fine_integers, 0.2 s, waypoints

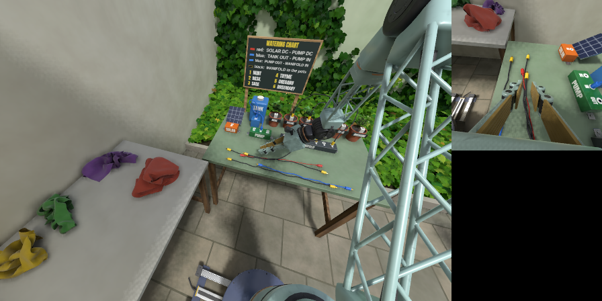R 753 216 100, 6 71 -71, 100 -8 0, 26. Base. Camera 56 235 782, 65 22 -73, 31 -95 0
75273,21565,9965,-18410,-16971,-7662,2564,0,0,0

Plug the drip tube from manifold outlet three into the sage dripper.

76586,17964,11307,-17755,-19185,-6455,3169,-5,-51,-1
